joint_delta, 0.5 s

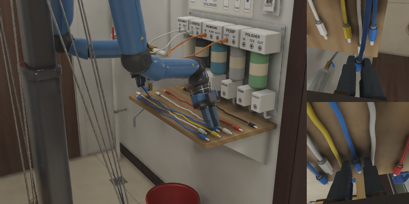R joints -16 4 76 -29 -88 107, 439 -227 23, 2 -50 -87, 100 4 0, 22. L joints -19 -14 102 -33 -85 100, 382 238 74, 23 49 -84, -96 23 -13, 13. Torso joints 805. Base. Camera -399 -1253 590, 46 82 -34, 87 -50 -2

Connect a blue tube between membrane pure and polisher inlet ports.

R500502488500508505478 L500500500500500500487 B500500500
